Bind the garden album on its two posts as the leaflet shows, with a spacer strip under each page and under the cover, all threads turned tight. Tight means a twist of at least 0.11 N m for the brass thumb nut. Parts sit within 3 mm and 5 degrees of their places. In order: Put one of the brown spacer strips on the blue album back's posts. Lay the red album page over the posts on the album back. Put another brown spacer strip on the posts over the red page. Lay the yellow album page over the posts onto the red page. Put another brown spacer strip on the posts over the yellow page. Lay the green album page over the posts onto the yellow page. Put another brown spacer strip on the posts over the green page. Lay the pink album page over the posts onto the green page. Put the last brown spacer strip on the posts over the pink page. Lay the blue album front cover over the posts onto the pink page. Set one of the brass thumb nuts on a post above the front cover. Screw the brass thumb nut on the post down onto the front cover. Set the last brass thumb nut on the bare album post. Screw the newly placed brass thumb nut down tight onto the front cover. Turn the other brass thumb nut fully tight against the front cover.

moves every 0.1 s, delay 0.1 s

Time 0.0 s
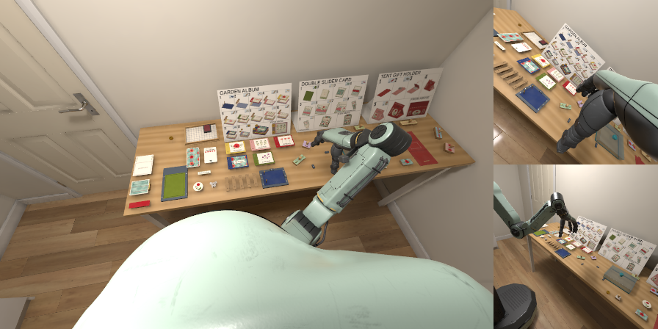C557 R580645358500600500467500595115t519487648i527625649m505626650r484626645e545642288 E481558

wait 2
Ri501500500m501500500r500488501
Ri502500500m502500500r500451492
Ri503500500m502500500r502430465
Rm502500500r503441438
Rr504473445
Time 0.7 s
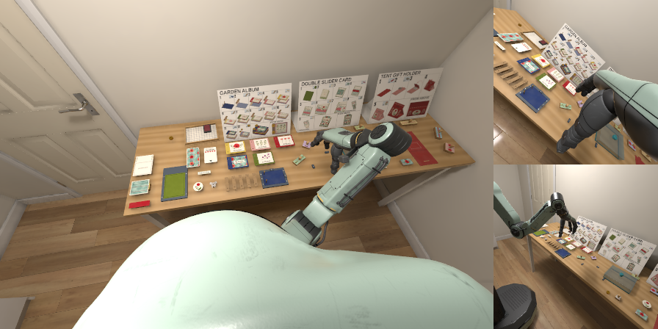C557 R580645358500600500467500595115t519487648i529625649m507626650r483576635e545642288 E481558

hold
Rr500500491
Ri500499500
R496501501t500504501i500494501m500496500
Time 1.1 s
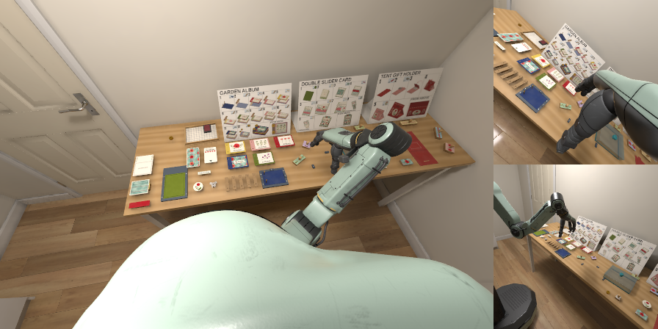C557 R580645358500600500467500595115t519487647i530625649m508626650r487549581e545642288 E481558

R490502502500501500500t500507501i500493501m500493500
R479504504500502500500t500508501i500494500m500490500
R466506507500503500500t500506500i500496500m500495500
R458508509500503500500t500501500i500501500m501500500
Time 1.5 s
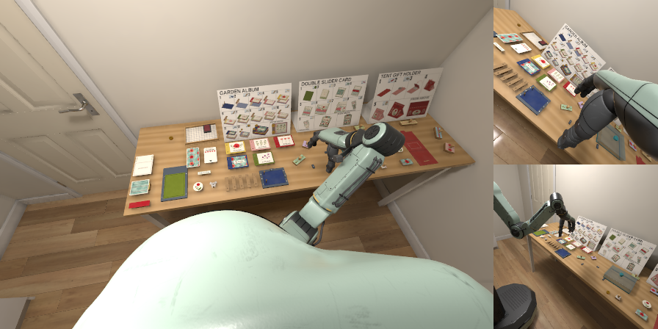C557 R575646359500600500469500595105t520494649i530617650m508619650r487549580e542644287 E481558

R454509510501503500500t500508501i500496501m500497500r500500499
R453510511501503500500t500501500i500498500m500498500r499500500
R453510510500504501500t500506501m500497500r500500499
R453509510500504501500t500512501i500495500m500494500r500500497
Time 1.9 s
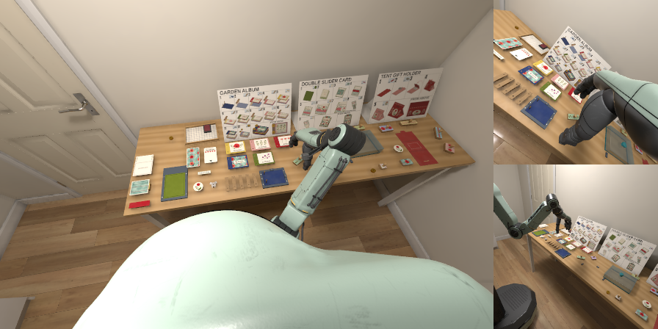C557 R555650364500600501474499596095t520500649i530614651m508615650r487549579e529650285 E481558

R453509510501503500500t500498500i501501500m500499500r500500501
R454509510501503500500m500502500r500500501
R456509510501504501500r500500502
R461508509501503501500t500497499
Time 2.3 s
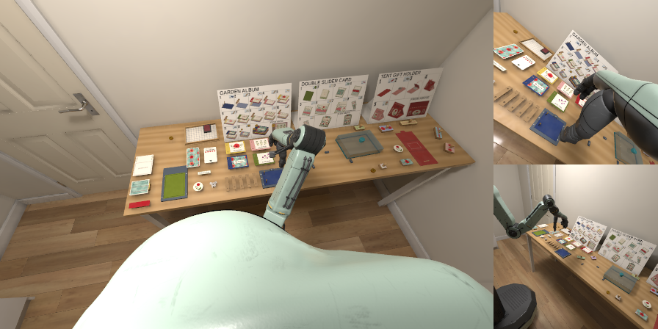C557 R534654368500600501479499598094t520501650i531614650m508613650r486548579e517654282 E481558

R469506507501502500500
R478505504
R486503503500501501500
R493501501
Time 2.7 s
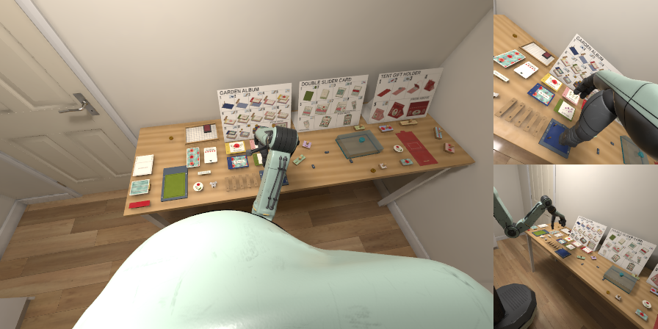C557 R520657372500600502483498599098t520498649i531615650m508615650r486548580e510656279 E481558

hold
R500500500
hold
hold
R500502500
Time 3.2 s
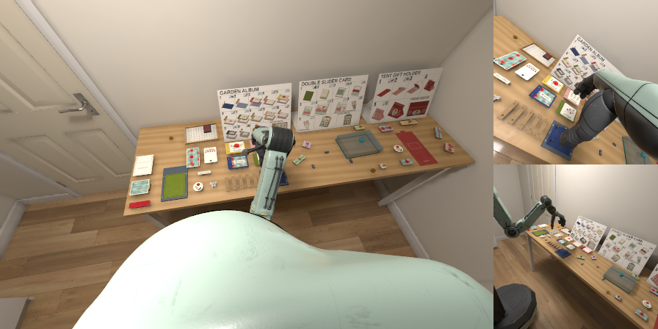C557 R518657372500600501484499599098t520498649i531615650m508615650r486548580e510656279 E481558

R500506500e500506499
R500511500e500513500
R500516500e500518500
R500521500e499520498
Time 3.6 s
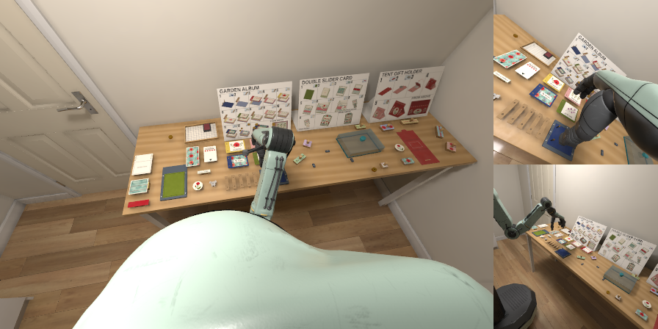C557 R518657372499600501484498599098t520498649i531615650m508615650r486548580e510655279 E481558

R500526500e499521495
R500523500e499520497
R500519500e500519499
R500517500e500519500
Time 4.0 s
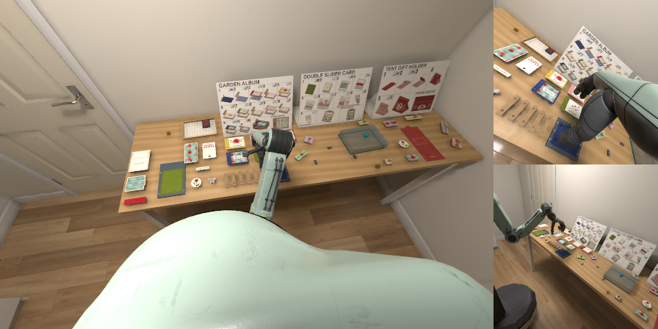C557 R518659372499600501484498599098t520498649i531615650m508615650r486548580e509655278 E481558

R500519500e500520500
R500519500e500520500
R500519500e500520500
R500519500e500520500
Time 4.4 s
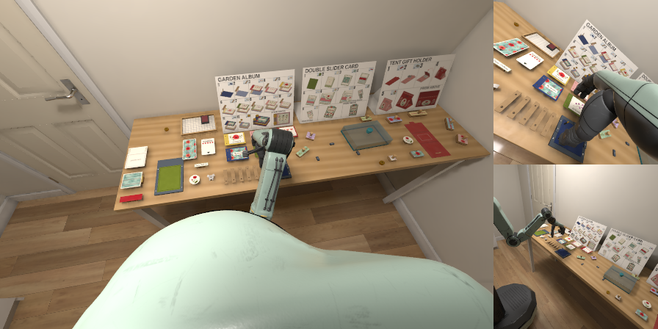C557 R518659372499600501484498599098t520498649i531615650m508615650r486548580e509655278 E481558

R500520500e500520500
R500518500e500520500
R500518500e500520500
R500519500e500520499
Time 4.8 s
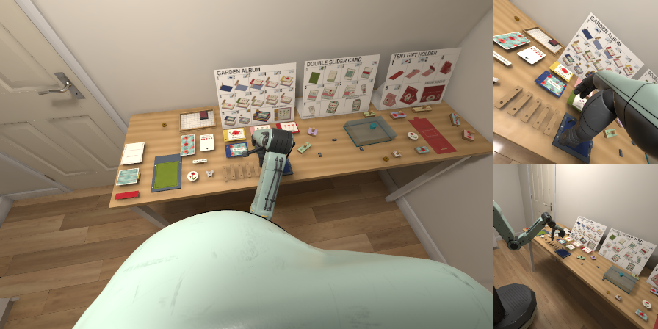C557 R518659372499600502484498599098t520498649i531615650m508615650r486548580e509655278 E481558

R500519500e500520500
R499520500e500520500
R499519500e500520500
R500518500e500520500
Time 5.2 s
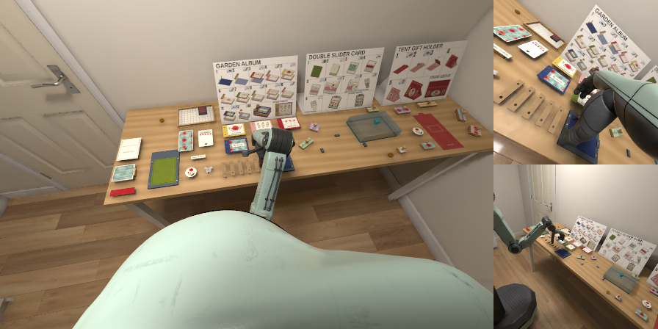C557 R518659372499600501484499599098t520498649i531615650m508615650r486548580e509655278 E481558

R501515500e501519502
R500511500e501516503
R500505500e500509502
R500501500
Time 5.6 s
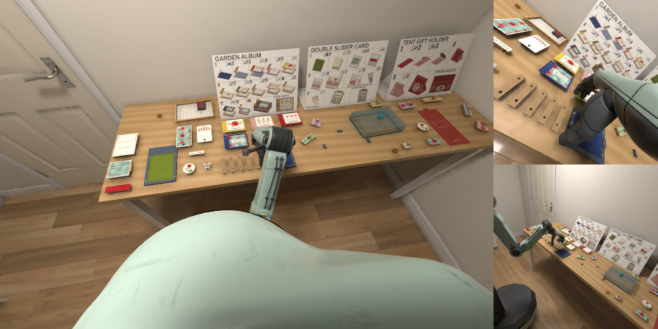C557 R518657372499600501484498599098t520498649i531615650m508615650r486548580e510655279 E481558

hold
hold
hold
R499507500
R497514500
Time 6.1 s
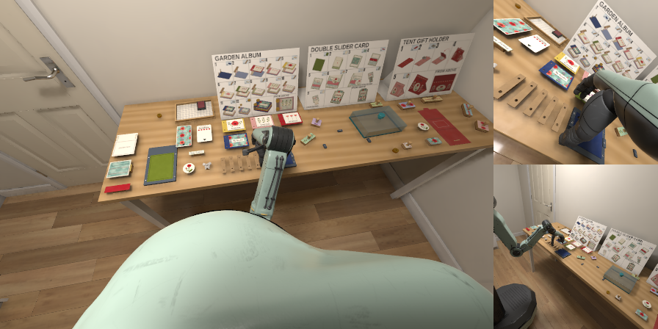C557 R518657372499600502484498599098t520498649i531615650m508615650r486548580e510656279 E481558

R496521500
R496526499501501499500
R497526499
R498521500
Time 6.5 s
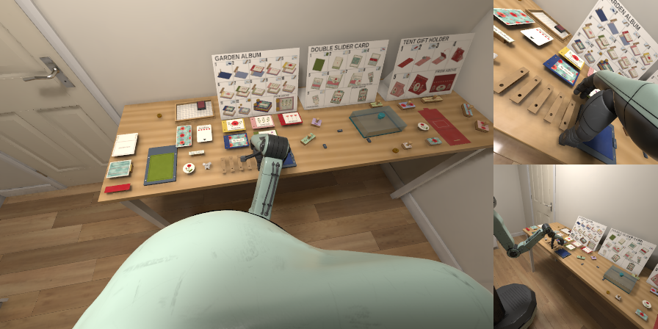C557 R517667372500600502485498599098t520498649i531615650m508615650r486548580e507658274 E481558

R499515500
R500509500
R500506499
hold
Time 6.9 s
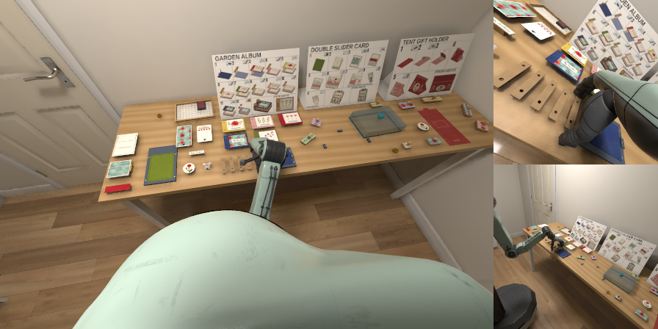C557 R516672372500600502485498599099t520497649i531615650m508615650r486548580e506658271 E481558

hold
R500501499m500499500
R500497499
R500496499
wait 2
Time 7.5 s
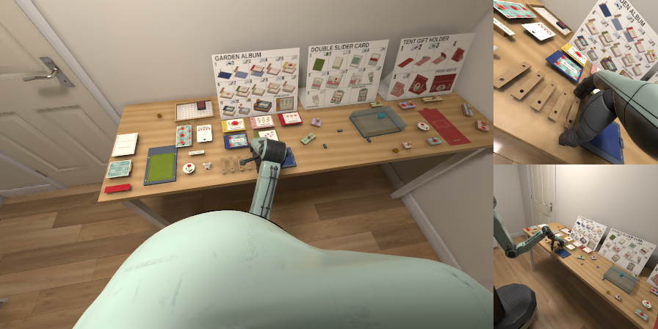C557 R516671372500600502485498599098t520498649i531615650m508615650r486548580e506658270 E481558

R499500500t500502500m500498500
Rt500506500i500496500m500495500
Rt500509500i500493500m500491500
Rt500510500i500490500m500490500
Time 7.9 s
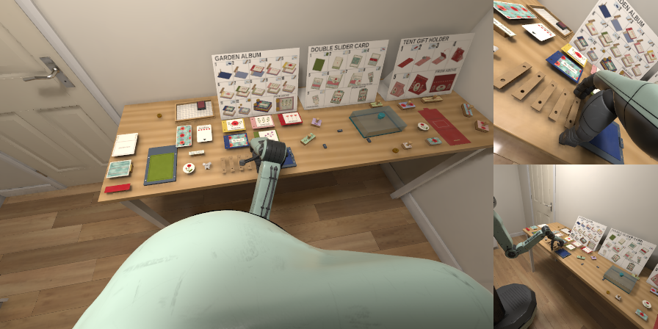C557 R516671372500600502485498599094t520500649i531614650m508612650r486548580e506658270 E481558

Rt500510500i500489500m500489500
Rt499500500i500491500m500499500
Rt500503500i499503500m500499500r500500499
Rt500509501i499503500m500498500r500500496
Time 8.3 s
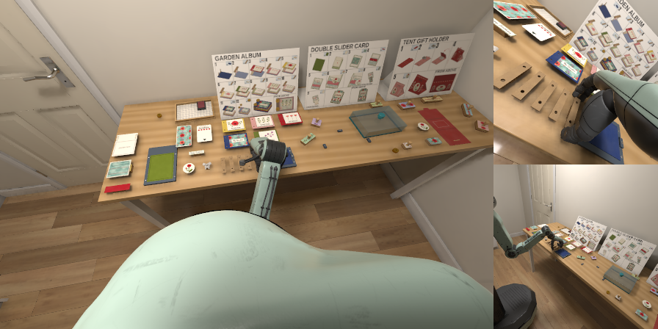C557 R516671372500600502485498599078t520506649i531603650m508604650r486548580e506658270 E481558

hold
Rt500508500i500497500m500496500r500500496
Rm500494499r500500497
Rr500500497
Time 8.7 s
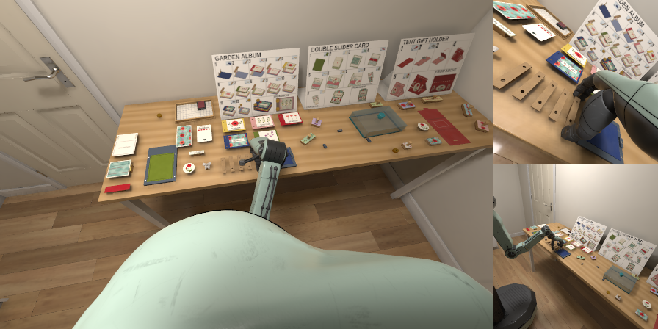C557 R516671372500600502485498599078t520509649i531607650m508605650r486549576e506658270 E481558

Rr500501497
Rt501507500i499494500r500501497
hold
Rt501508500i499493500r500501497
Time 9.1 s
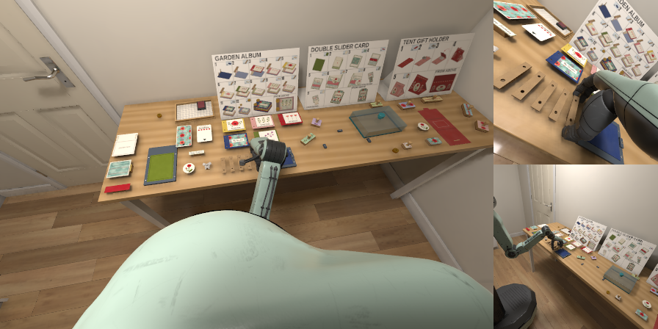C557 R516671372500600502485498599074t519510649i531607650m508600649r486549572e506658270 E481558

hold
Rt501506500i500495500
Rt500502500i500498500r500500501
Rt500499500i500501500r500499502
